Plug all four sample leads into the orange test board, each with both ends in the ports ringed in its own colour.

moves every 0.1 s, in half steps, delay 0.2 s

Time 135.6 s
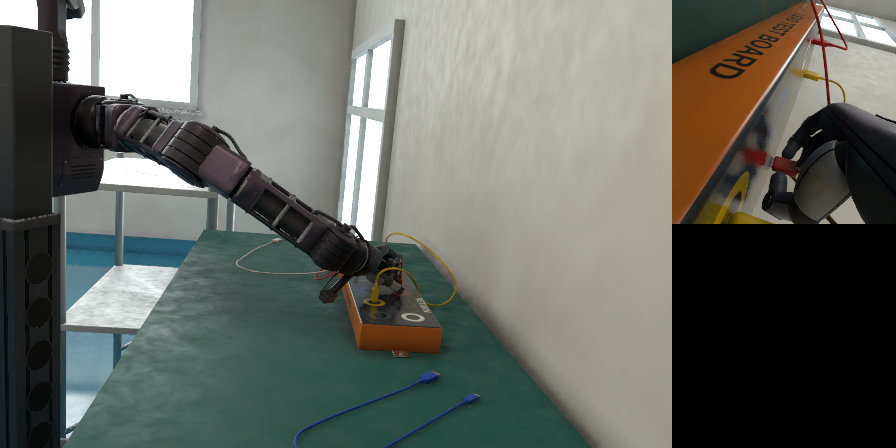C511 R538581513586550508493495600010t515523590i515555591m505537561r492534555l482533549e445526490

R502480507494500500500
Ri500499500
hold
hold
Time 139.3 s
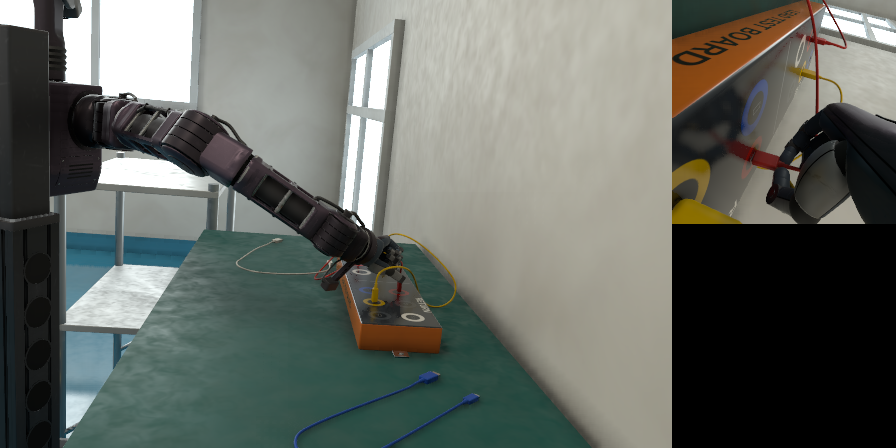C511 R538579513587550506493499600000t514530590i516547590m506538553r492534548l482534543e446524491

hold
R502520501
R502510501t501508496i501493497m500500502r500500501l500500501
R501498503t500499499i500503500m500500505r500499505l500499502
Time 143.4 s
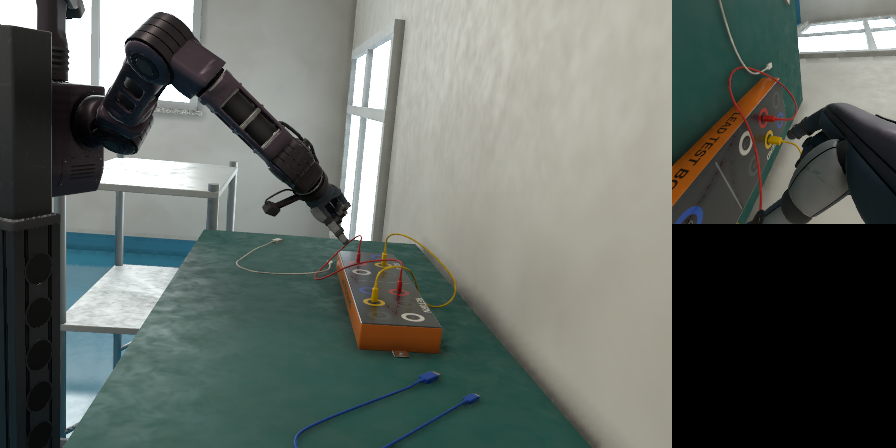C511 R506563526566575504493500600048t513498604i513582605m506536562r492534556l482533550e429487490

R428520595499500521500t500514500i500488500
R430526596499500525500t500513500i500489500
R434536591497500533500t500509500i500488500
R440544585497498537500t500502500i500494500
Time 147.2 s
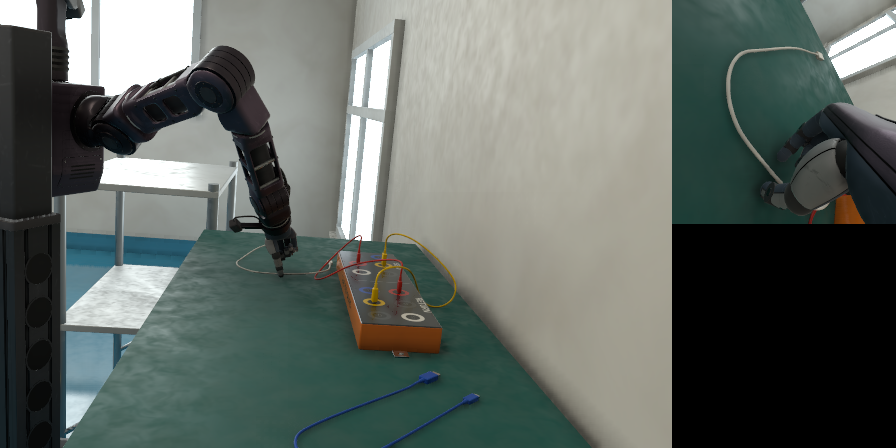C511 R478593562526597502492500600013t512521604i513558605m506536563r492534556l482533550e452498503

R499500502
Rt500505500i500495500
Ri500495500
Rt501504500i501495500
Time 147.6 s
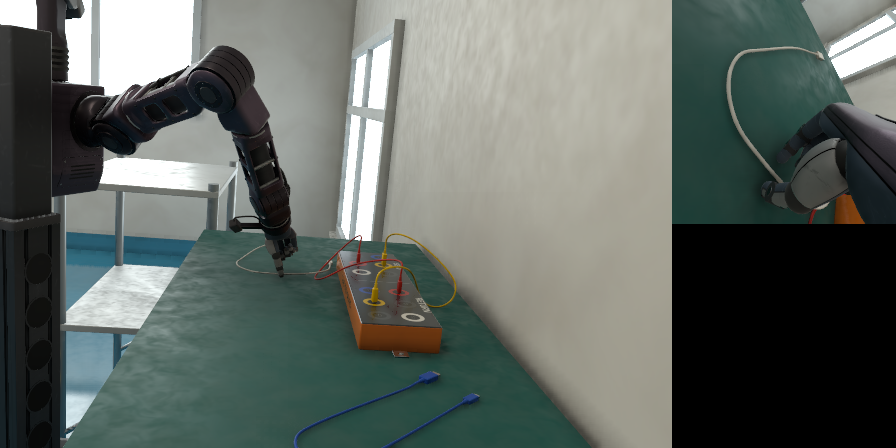C511 R478593562526597502492500600010t512524604i512556605m506536563r492534556l482533550e452498503

Rt501504500i501494500
Rt500504500i501494500
R498502499498500499500t500504500i501493500
Rt500504500i501491499
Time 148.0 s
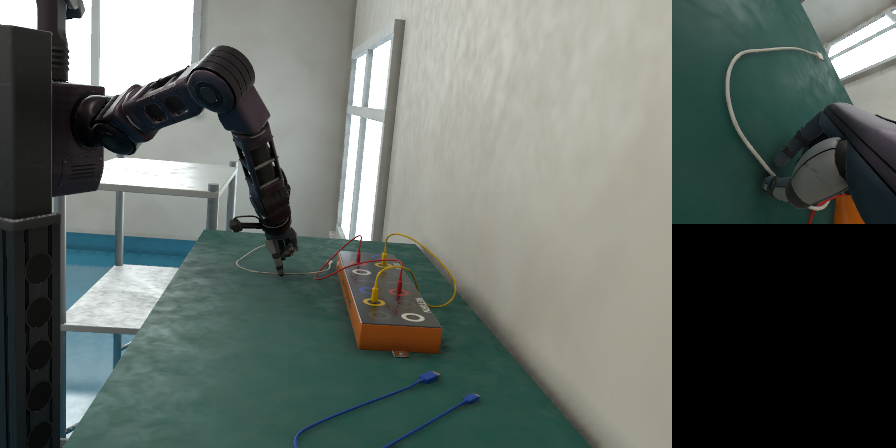C511 R478593562525597502492500600004t513528604i513553606m506536563r492534556l482533550e452498503

R500502500t500504500i501490498
Rt500504500
Rt500504500i501496499
R497500501t500506498i501492498m500500499r500500499l500500499
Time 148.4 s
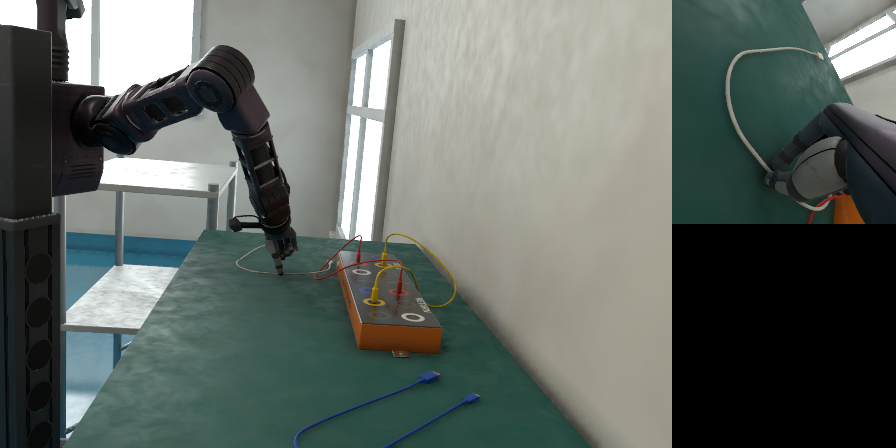C511 R478593562526597502492500600000t513533605i514545606m506536563r492534556l482533550e452497503

Rt501511495i502487495m500500497r500500497l500500498
Rt501515494i503483493l501500498
Rt501512495i502486494m500500497l501500498
Rt501507498i502491497m500500497r500500498l501500498
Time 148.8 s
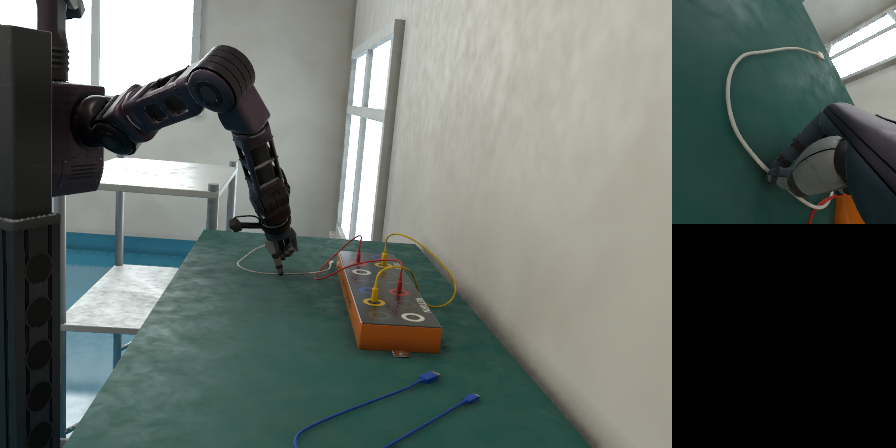C511 R478593562526597502492500600000t513535604i514543605m506536562r492534555l482533549e452497503

Rt501506498i500493497r500500498
R498500499i498493497m500500497r500500498l500500498
R494500487t502508498i500492497r500500498
R490500473500502500500m500500498
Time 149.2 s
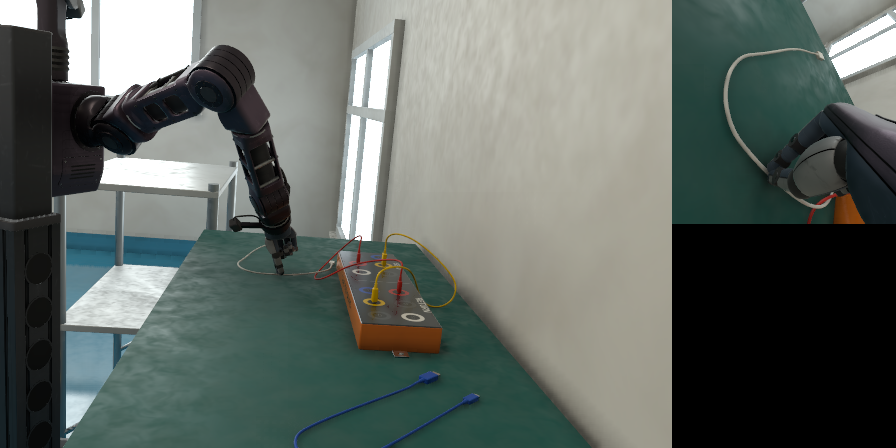C511 R478593562526597502492500600000t511535604i516541605m506536558r492534552l483533547e452497503

R486500457500504500500t503510497m500501498r500501498l500501499
R482502443500506500500i501492497
R482502436500508500500
R483502435500510500500r500501499
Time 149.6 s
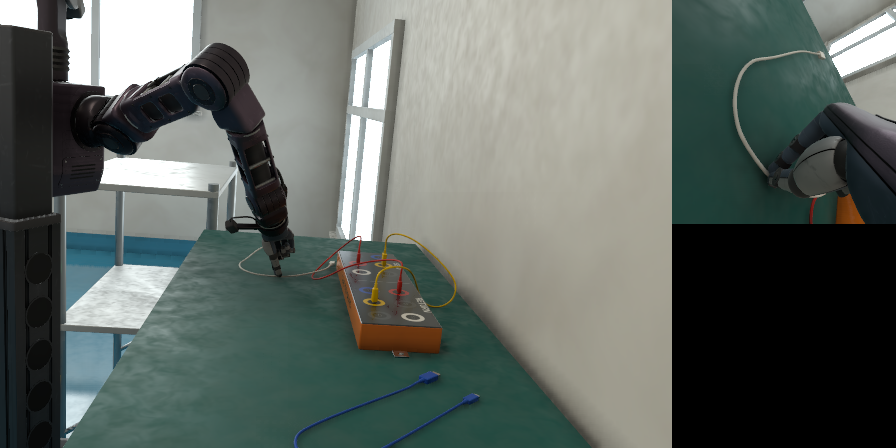C511 R476593556526597501494500600000t511534605i515541605m506537555r492534550l482533545e447496498

R485502435500510500500t503510497i501490496l500501499
R485502435498510499500t503512496i501489495
R488502438498510499500t504513495i502487494m500500499r500501499l500501499
R490502445498508499500t504514495i502486494
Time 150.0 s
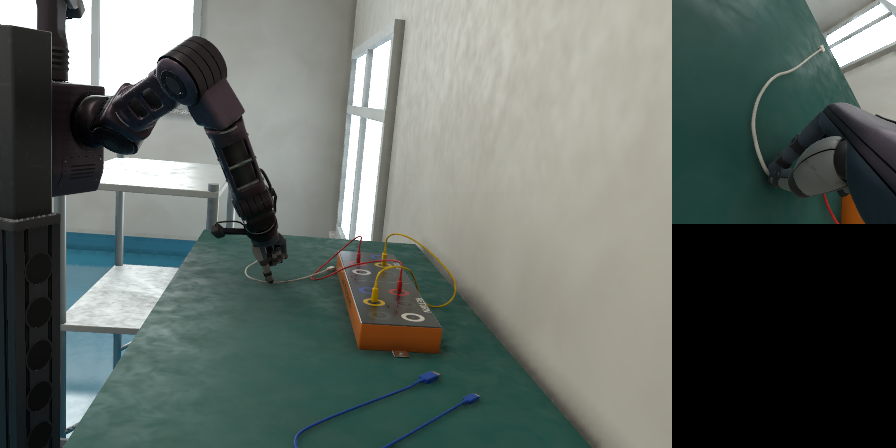C511 R473594543526597501500499600000t510535604i515541605m506538554r492535549l482534544e439495492

R495502466499506502500t505515494i503484493l500500499
R499502485t505516494m500500499r499501499
Rt506513496i502487494
R499500502t506511496i501490495
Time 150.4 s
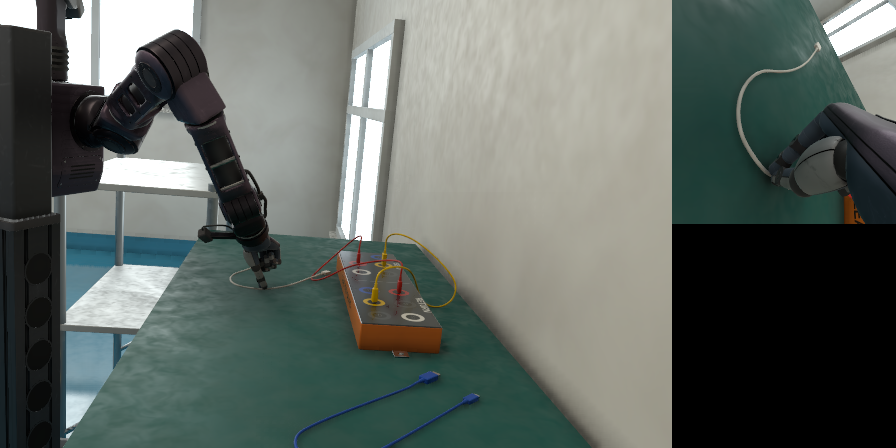C511 R471594533526597499505500600000t508537604i515539604m506538553r492536548l482535543e435494490

Rt506508498i501492497
Rt506509497i501492496
hold
Rt505506498i500495497
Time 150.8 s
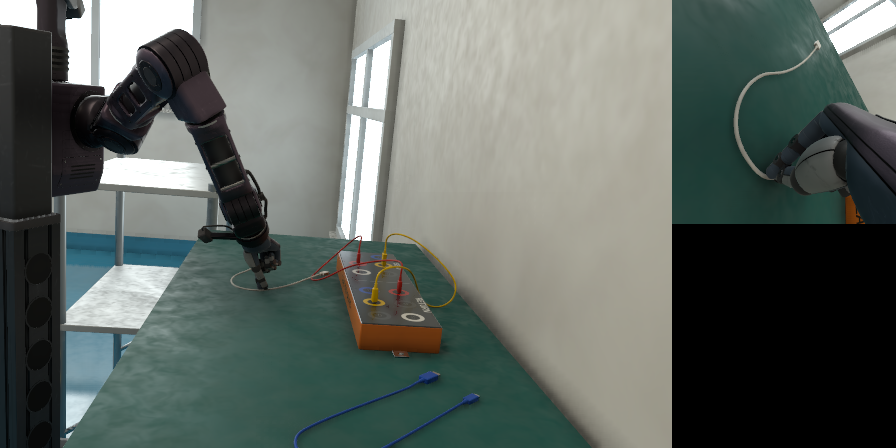C511 R471594533525597499506500600000t508540603i517536603m506538553r491537547l481535543e435494490

Rt507504499i501497499
Rt507506499i501496499
Rt506508498i500494497
R496500486499502497500t506509497i500492496
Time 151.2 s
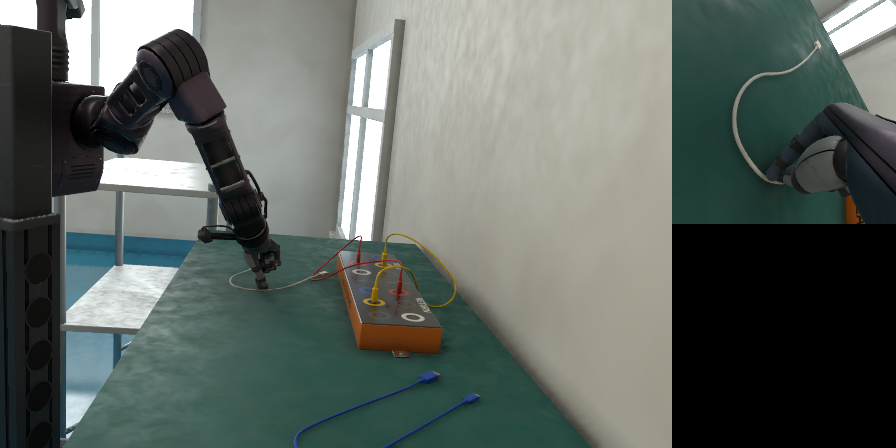C511 R471594533525597499506500600000t508541603i517534602m506538553r491537547l481535543e435494490

R493500466499506497500t505511496i500492496
R490500444498508499500i501490495
R489500428500510500500t507511496
R490500422500512500500
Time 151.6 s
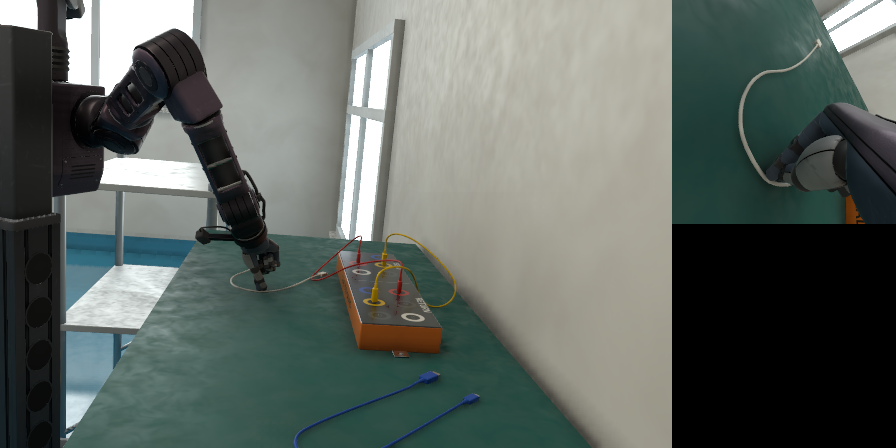C511 R471594529526596498508500600000t507542603i516534602m506538553r491537547l481535543e431493488

R490500420500512500500
R493500419498512499500
R493500419498512499500
R495500420498510499500
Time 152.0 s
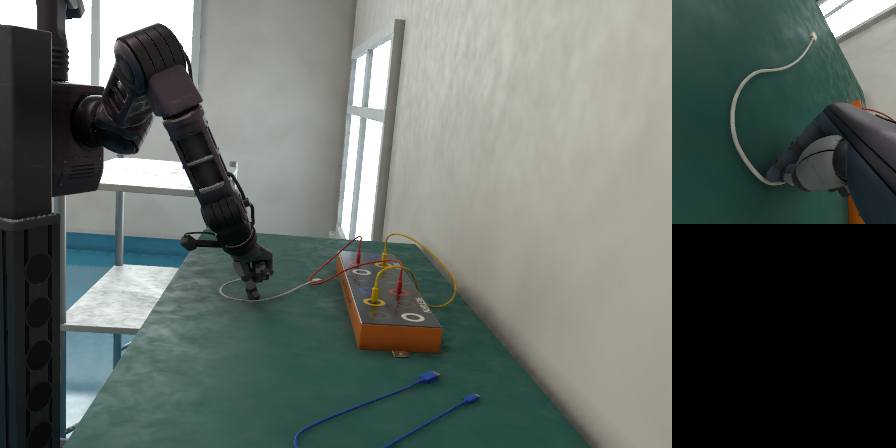C511 R469594513526596496516500599000t507541603i516533602m506538553r491537547l481535543e426492485

R495502420499510502500
R497502418499508502500
R497500418500508500500
R499500419
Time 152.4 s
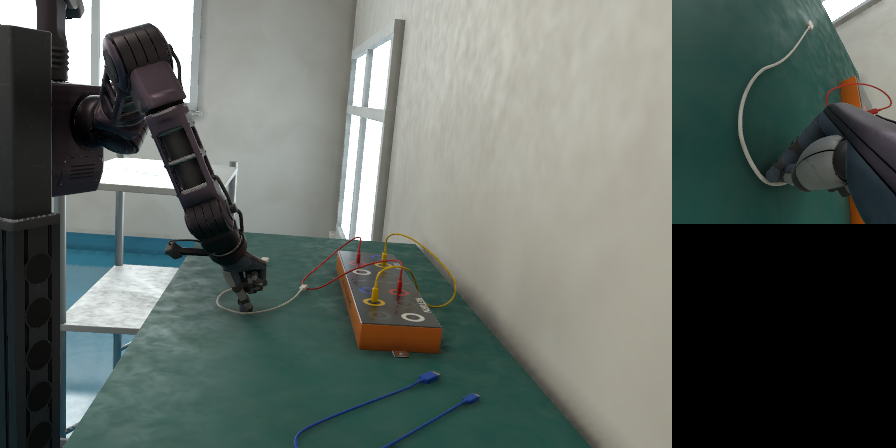C511 R468594496525597494523500597000t507541603i516533602m506538553r491537547l481535543e423494484

R501500420498504499500
R503500431
R503500444
R501500466500502500500
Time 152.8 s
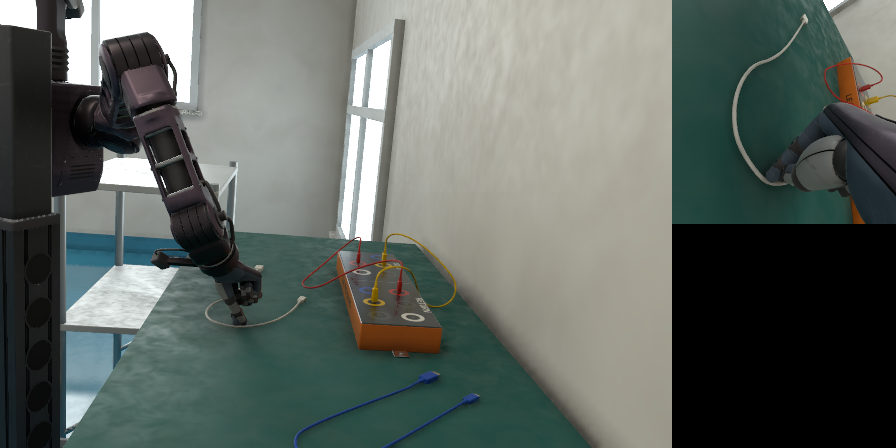C511 R468594482526596493526500597000t507541603i516533602m506538553r491537547l481535543e422496482

hold
hold
hold
hold
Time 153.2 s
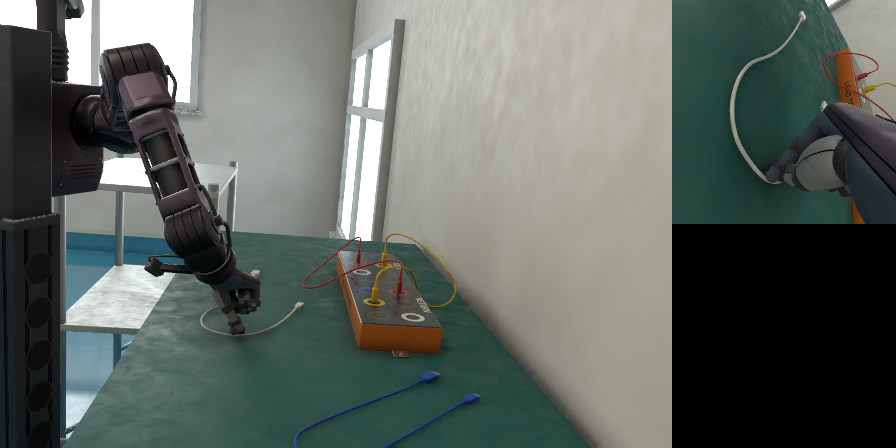C511 R468594474525596493527500596000t507541603i516533602m506538553r491537547l481535543e423500481

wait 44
R499496502
R499492502t507503499i500500499m500500502r500499501l500500501
R501480503t506488502i498516504m500499503r500498505l500499503
R502468505t506478502i497527504m500499508l501497505
R512446508t506477502i497527504m500499505l501498505
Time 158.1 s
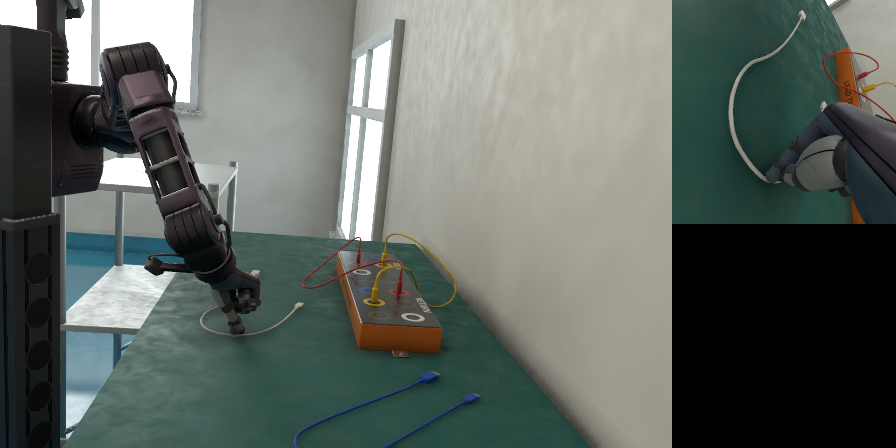C511 R468594474525596493527500596000t507542603i516533601m506538553r491536547l481535543e423499481

R524428515m500500505
R541416523r500500502l500501502
R553414530l500500501
R564418535m500500502l500500501
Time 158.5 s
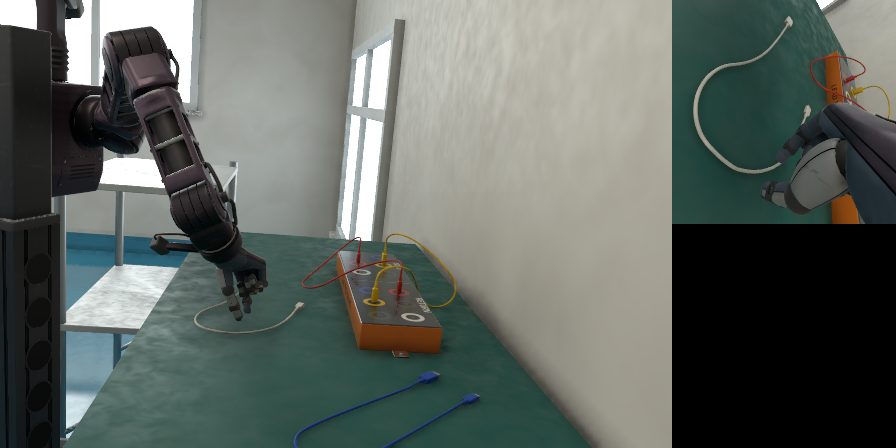C511 R472582475525596493527500596016t513519604i513559605m506537560r491535552l482532549e424489486

R568424537500500500500r500500501
R563432533r500500501
R554444528
R532466518
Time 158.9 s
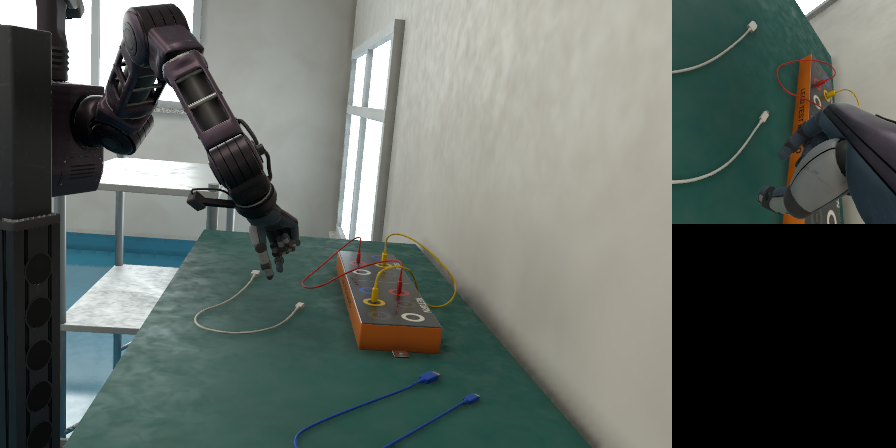C511 R484566482525597492527501596018t513518604i513561605m506537563r491535554l482533550e430481495

Rr500499501
hold
hold
hold
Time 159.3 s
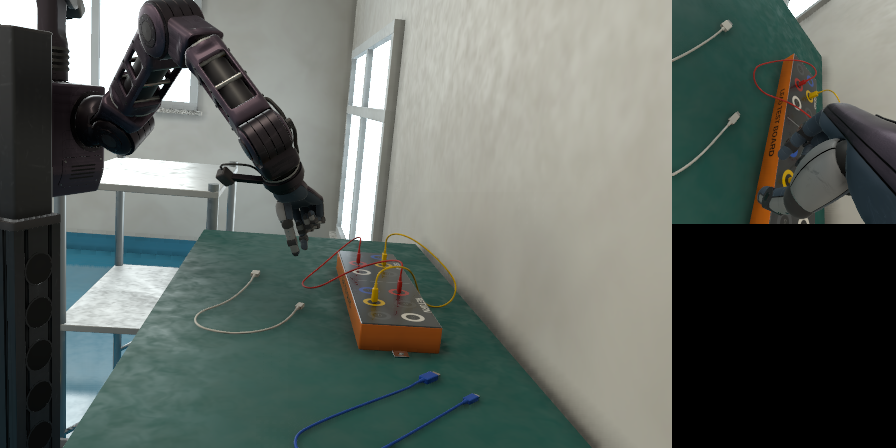C511 R490561484525597492527501596018t513518604i513561605m506537563r491534555l482533550e432480497

hold
Rt500497501i500504501
Rt500489502i500514502
Rt500479501i500522500
Rt500477498i500522497
Rt500483497i500515497
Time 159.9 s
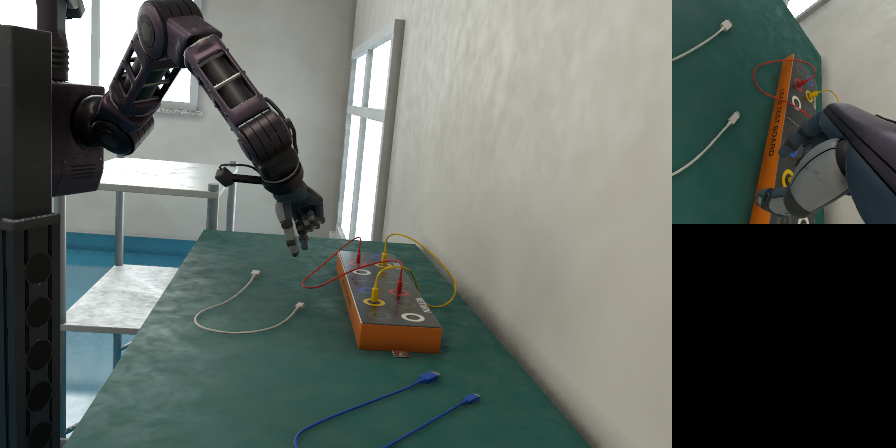C511 R490561484525597493527500596025t513514605i513566607m506537563r491534555l482533550e432480497

hold
hold
hold
hold
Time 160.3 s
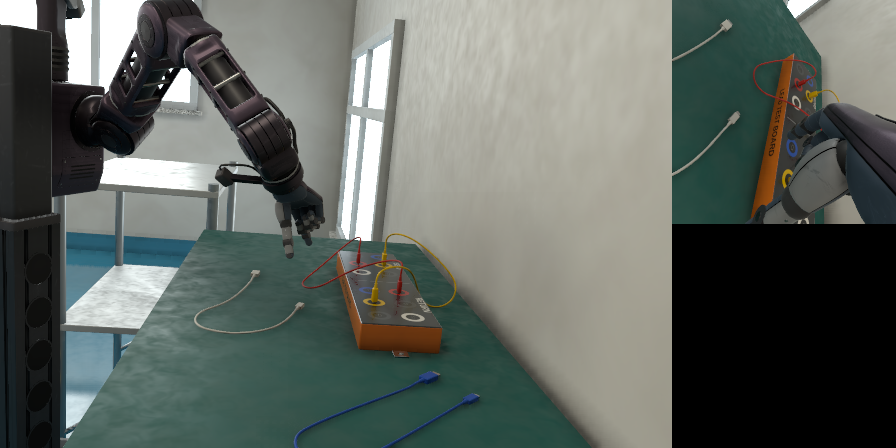C511 R490561484525597493527500596059t513491604i513589604m506537563r491534555l482533550e432480497

B496500502
B489499506
B480499511
B472498515
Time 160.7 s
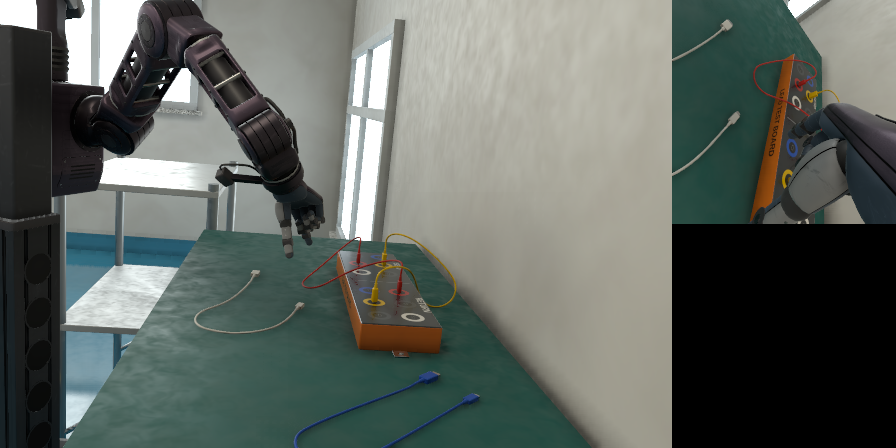C511 R490561484525597492526501597061t513490603i513589604m506537563r491534555l482533550e432480496

B465498518
B458497522
B452496525
B447496528
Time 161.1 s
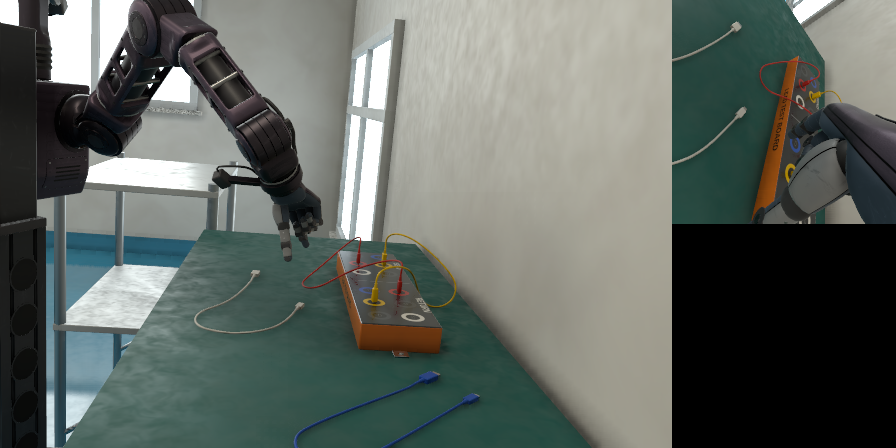C511 R489561477525597494521501598061t513490603i513589604m506537563r491534555l482533550e430480486

B443496530
B440495532
B437494534
B435495534
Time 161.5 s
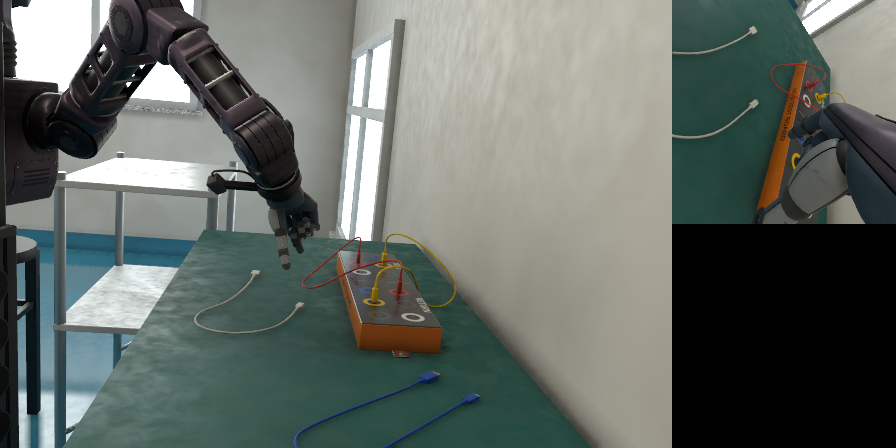C511 R489561468526597496513501599061t513490603i513589604m506537563r491534555l482533550e429480474

B436495534
B437495534
B439495533
B442495531
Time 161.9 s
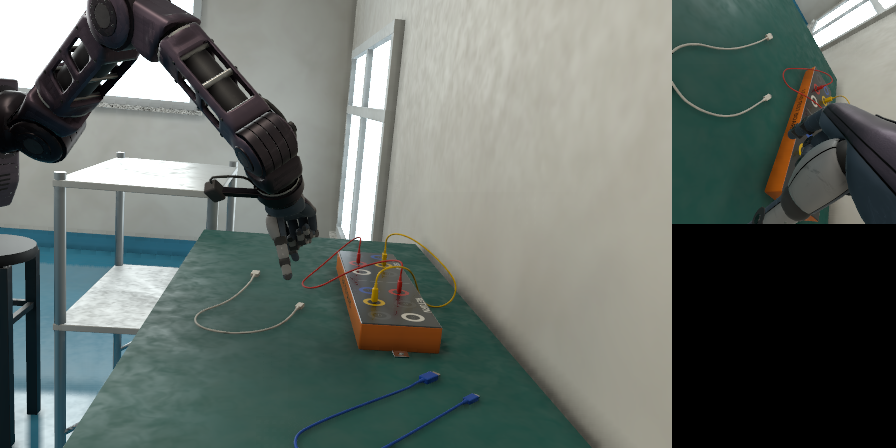C511 R489561454526597499502500600061t513490603i513589604m506537563r491534555l482533550e430480452

B445495529
B450496526
B457497523
B463498519
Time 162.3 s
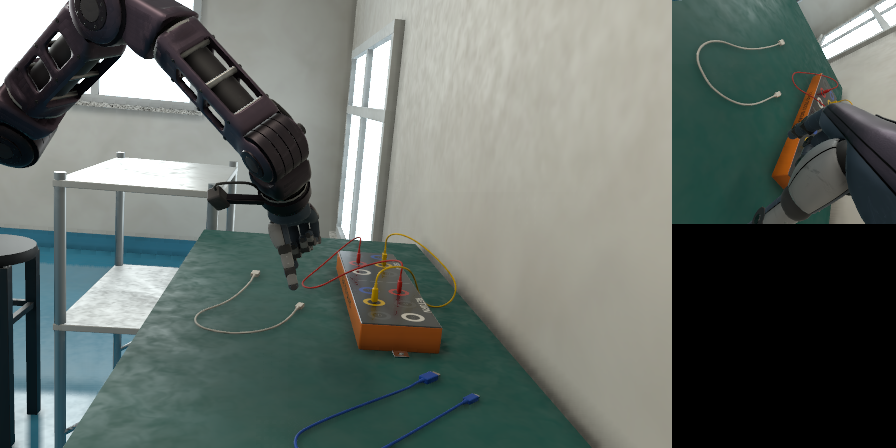C511 R491561444526597501494500600061t513490603i513589604m506537563r491534555l482533550e431480439

B470498516
B478499512
R499498504 B486499508
hold
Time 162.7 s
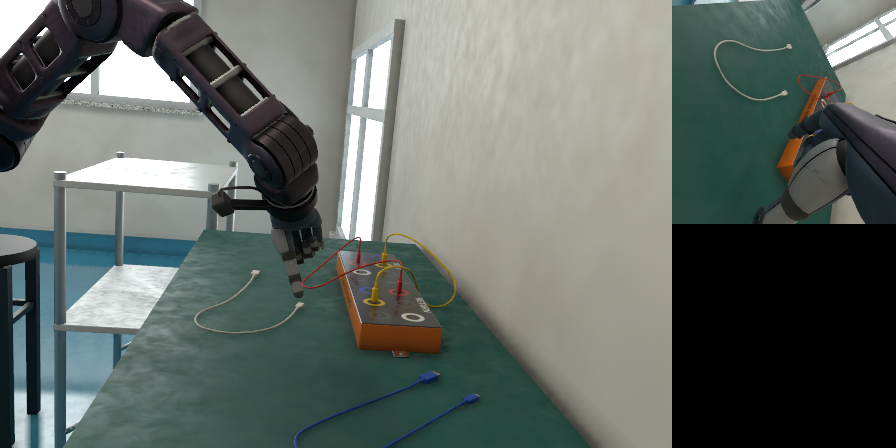C511 R492561437526597503488500599061t513490603i513589604m506537563r491534555l482533550e433480427

hold
hold
hold
hold
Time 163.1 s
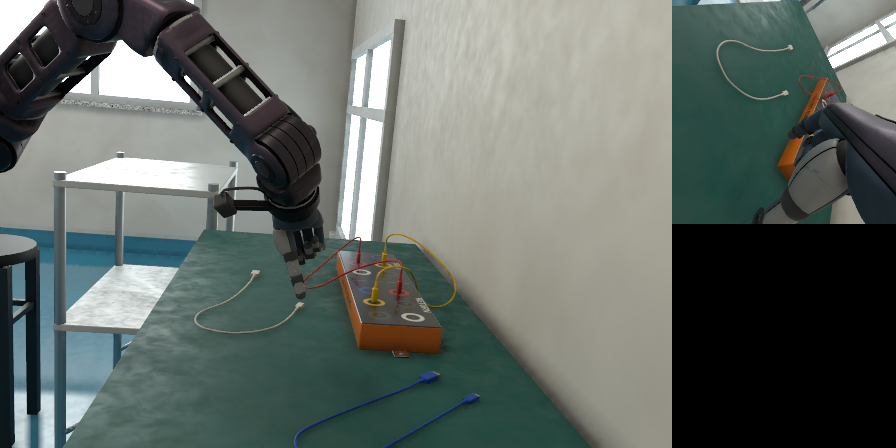C511 R492560437526597503488501599061t513490603i513589604m506537563r491534555l482533550e434480426

hold
hold
hold
R496502522500510500500t500507501i500490500
R496504541500520500500t500511497i500483491
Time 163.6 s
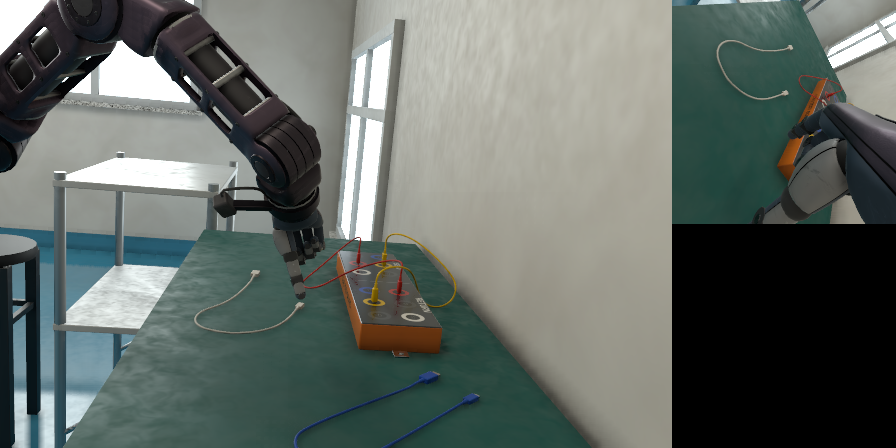C511 R492561437526597503488500599061t513490603i513589604m506537563r491534555l482533550e434480426

R495506551501530504500t500513493i500485488
R495506551501536509500t500512487i500490488
R497506550502540513500t500511489i501490495
R497504550502540513500t500512493i501489498
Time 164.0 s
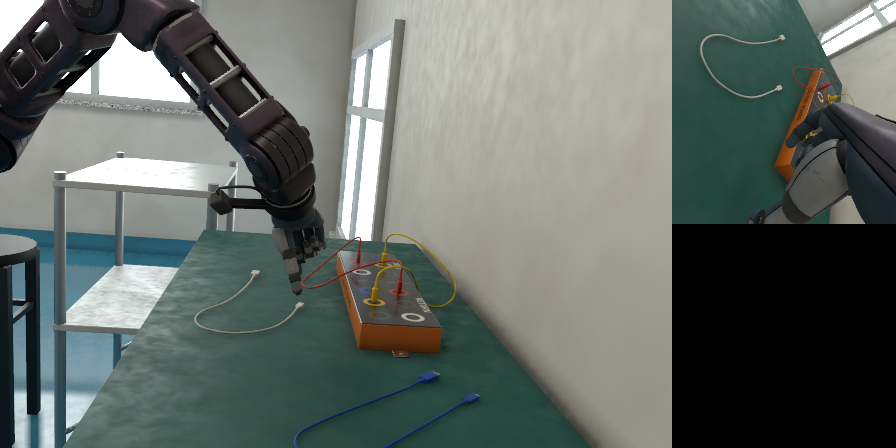C511 R492561443525597500499500600041t513501601i513572597m506537563r491534555l482533550e433477429

R496506552504538514500t501511498i501490500
R496506552504538514500t502510499i501495500
R497506550506538513500t501502500i501497500
R497508550506538513500
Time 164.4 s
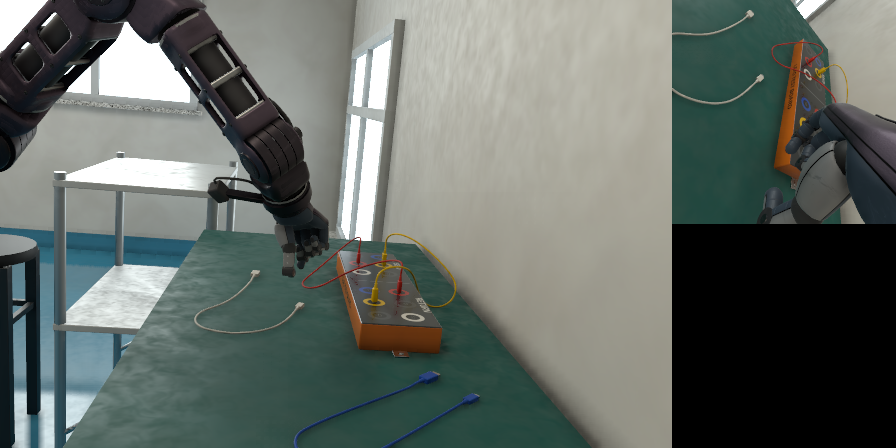C511 R491563452515599496526500597021t513515591i514560591m506537563r491534555l482533550e433473435

R496508552508538513500t500499500i500499500
R496508552508538513500t500503500
R496508552509538512500t500500499i500499500
R497510550509538512500t500503499i500496499m500500499r500500499
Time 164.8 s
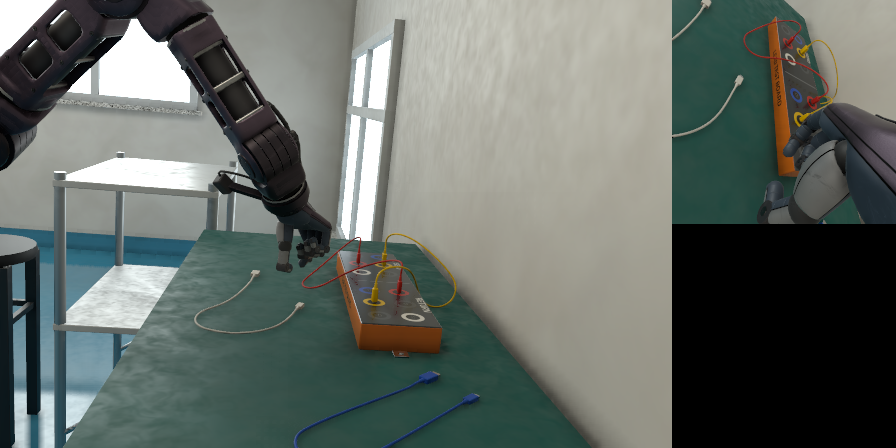C511 R491565462505600497550500586016t514518591i515557592m506537563r491534555l482533550e434472441

R497510550511538510500t500501500i500499500r501500500
R497510550513538511500t500505499i500497498m500500498r500500499l501500499
R495510549514538509500t500501500i500502500m499500500r500500501l501500500
R496512547513538507500
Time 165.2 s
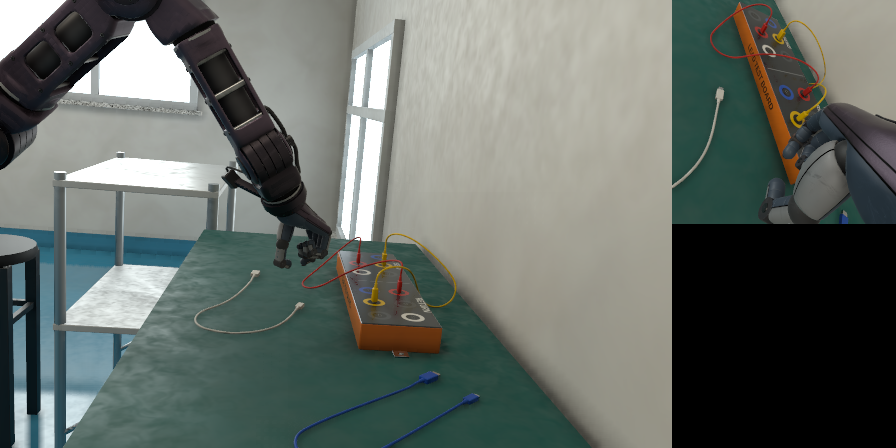C511 R490567474495600504574500568012t514521590i515555591m506537562r492534555l482533550e436472444

R495514545514538507500m500500501
R495514545514536507500
R495516543514536507500
R497516545515538505500
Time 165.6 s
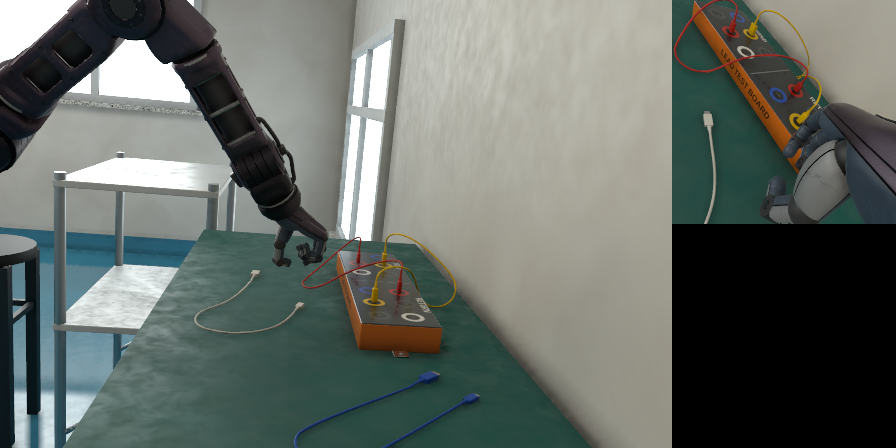C511 R490570483492598516589500546012t514522590i515557591m505537562r492534556l482533550e438484428

R495518543516538503500
R495518543514538503500
R494522540516538502500
R495524538516540502500
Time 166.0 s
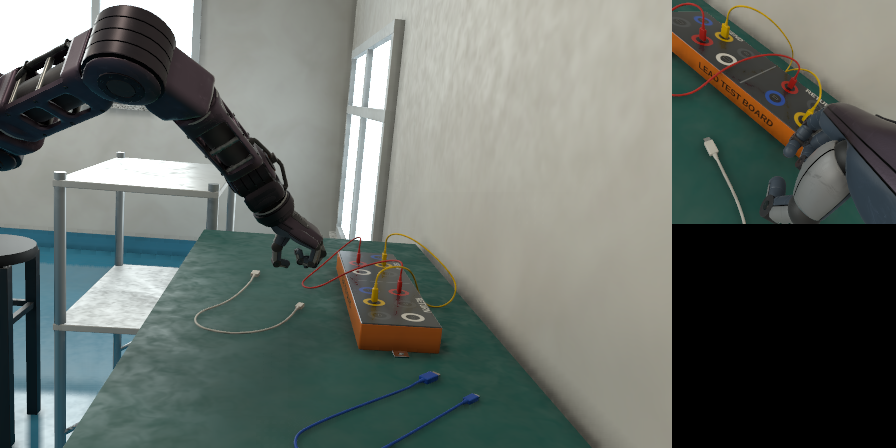C511 R489573492494596528597500522012t514522590i515557591m505537562r492534556l482533550e442500421

R495526537517538500500
R496530535517538500500
R495536532518538498500
R496542530516536497500
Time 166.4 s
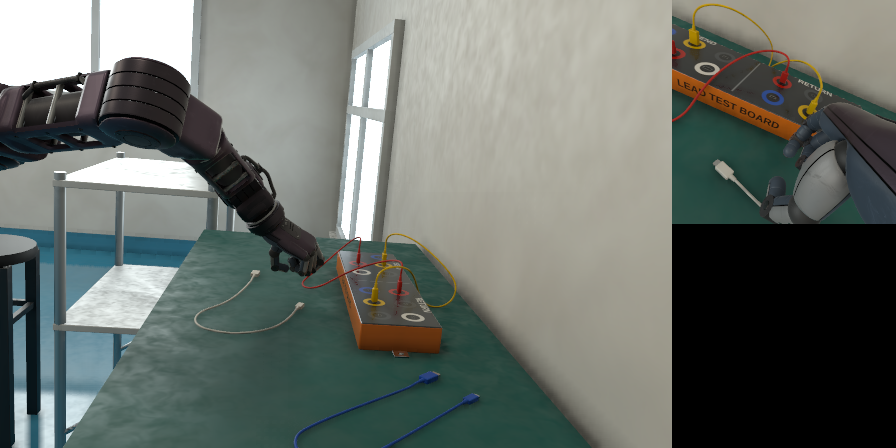C511 R489577499500592538600500499012t514522590i515557591m505537562r492534556l482533550e446509423

R497550527512526496500
R498552523510516497500
R497536514
hold
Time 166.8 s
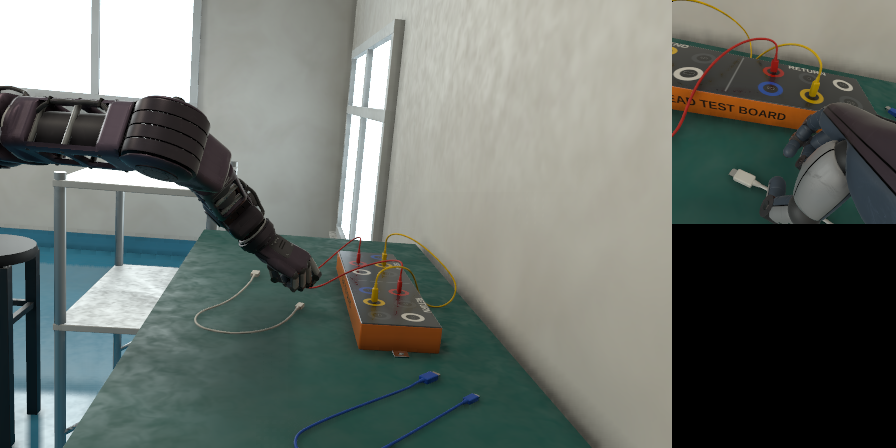C511 R489587505513587547597500475012t514522590i515557591m505537562r492534556l482533550e451520431

R498502499
hold
hold
R504510514500498500500
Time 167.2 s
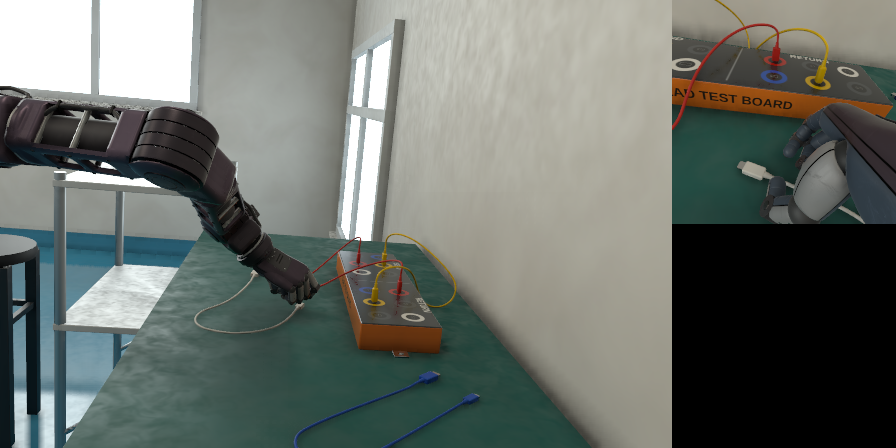C511 R489590506514586548596500473012t514522590i515557591m505537562r492534556l482533550e452521432

R508522526500496500500
R510528531
R508526526497496501500
R503518516
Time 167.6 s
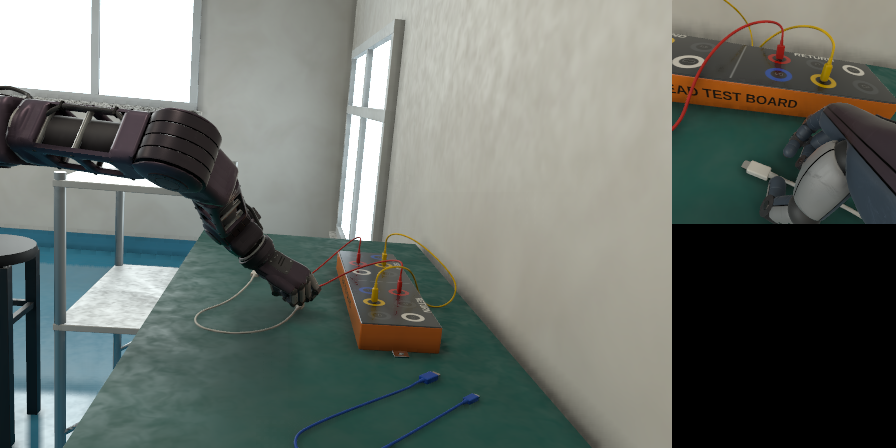C511 R490592508513586549597500474012t514522590i515557591m505537562r492534556l482533550e453522435

R499514508
R499508504
R499506504
R499502502
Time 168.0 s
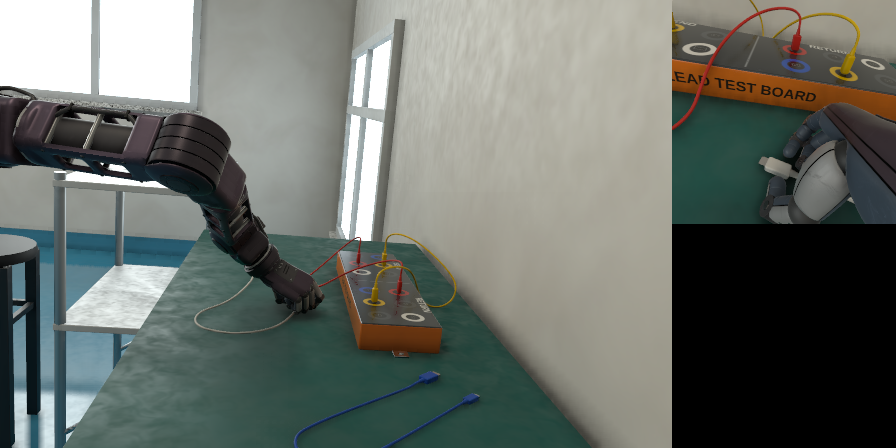C511 R491597512512587548597500476012t514522590i515557591m505537562r492534556l482533550e454523440

hold
Rt500500501
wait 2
Rt500505500i500496500
hold
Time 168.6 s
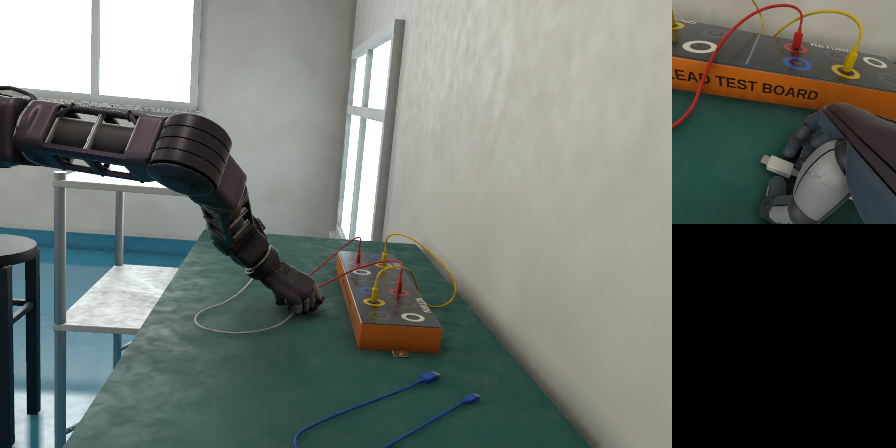C511 R491597512512587548597500476012t514522590i515557591m505537562r492534556l482533550e454523441

Ri500496501
Ri501496500
Rt500502500i501495500
Rt500497500i501495500
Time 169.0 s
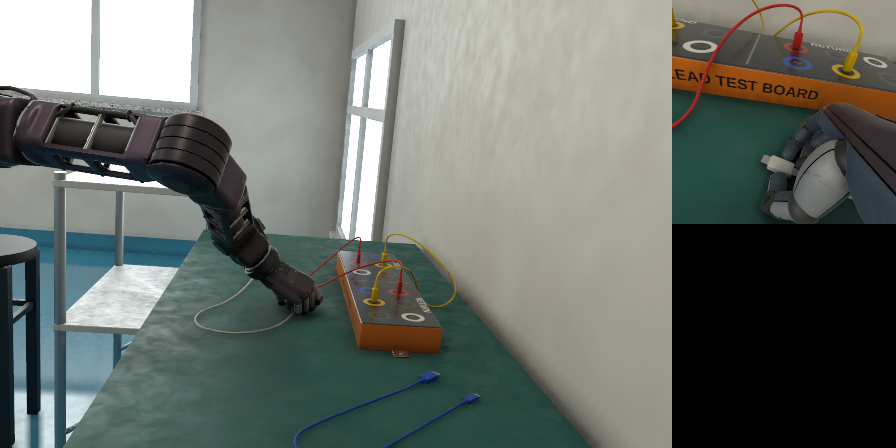C511 R491597512512587548597500476006t515526590i515553592m505537562r492534556l482533550e454523441

Ri500495500
Rt501509496i502491495m500500499r500500499l500500499
Rt502522488i503484487m500500497r500500497l500500498
R497500501t503525484i504482484
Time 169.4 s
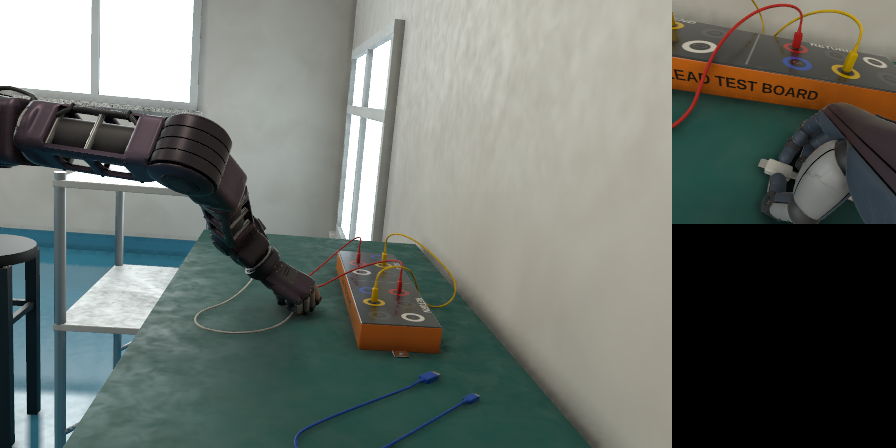C511 R491597512512587548597500476004t515525590i516547591m505537562r492534556l482533550e454523441

Rt502520488i502484487m500500497r500500497l501500498
Rt502517491i502485490m500500497l501501498
Rt502515492i502486491r500500498
Rm500500497r500500498l500500498
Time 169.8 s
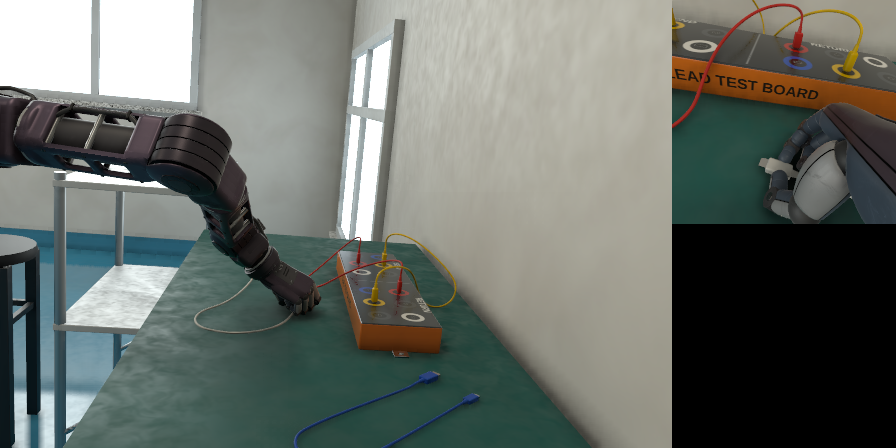C511 R491597512512587548597500476002t515528590i516548592m506537559r492533552l483533547e455523441

Rr500500498l500500498
R500496500t502518490i503483488m500500498r500500498
R499474497t503521487i504481485m500500498r500500498l500501498
R498448493500498500500t503520488i504481486m500500498r500501498
R501426485491492501500t502516491i503485490m500500498r500501498
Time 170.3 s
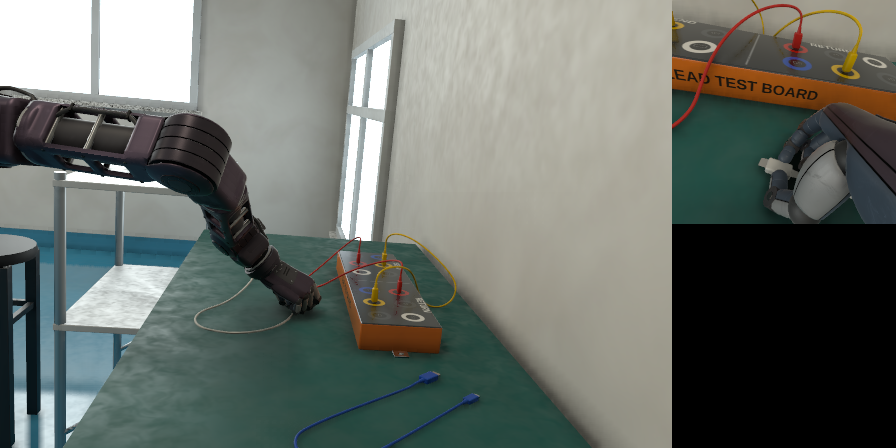C511 R491597512512587548597500476002t515528590i516548592m506537555r492533550l482533545e454523441

R504418478480482503500t502514492i503487491m500501498l500501499
R508422477473474505500m500501499r500501499
R511434476471470503500
R512446477470468500500
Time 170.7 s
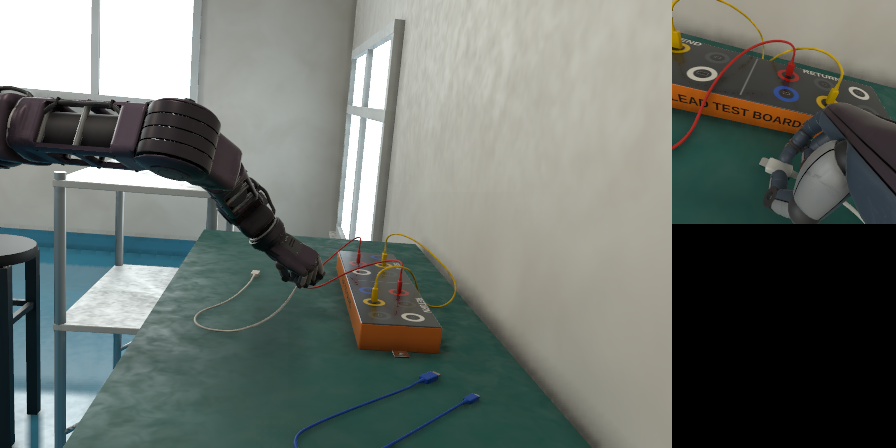C511 R492581508505592539599500486003t515527590i515548592m506538552r492534547l482535543e451516433

R513452475470468500500
R515458476470468500500t501514493r499501500
R515462476471468498500e492476493
R517466476472468494500
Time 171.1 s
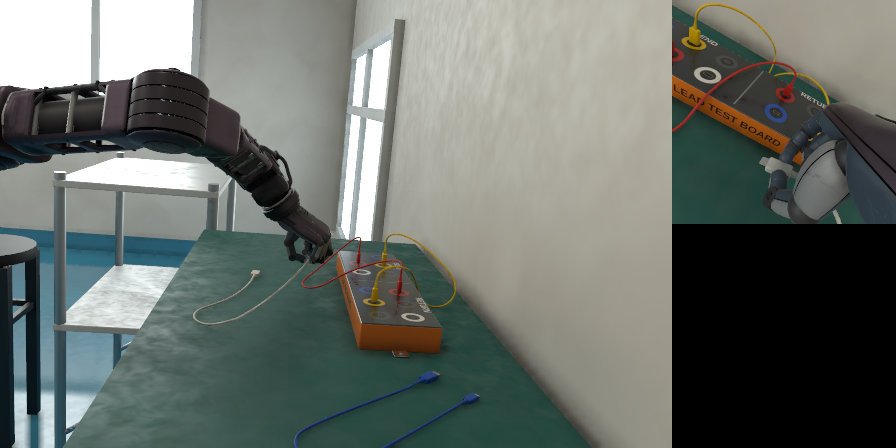C511 R495572503499597522600500505003t515527590i515548592m506538552r492535547l482535543e450510431

R518468474473468493500
R518472474471468492500
R519476477472470490500
R520478480474468491500
